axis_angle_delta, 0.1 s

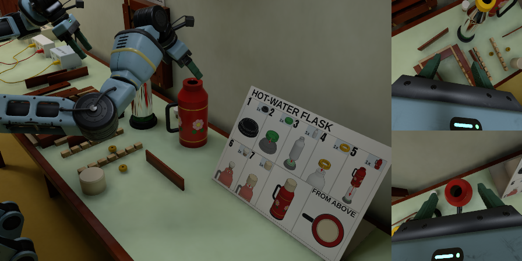R 697 -295 273, 58 -1 -82, -3 -100 -2, 90. L 493 56 265, 42 -28 -86, -55 -83 0, 70. Base. Camera 121 -1189 740, 47 70 -54, 83 -56 0

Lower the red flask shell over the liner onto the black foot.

right position: 1.3 0.5 -2.6; rotation: -0.41 0.91 0.07 0.1
left position: 0.1 0.0 0.0
base: 0.0 0.0 0.0
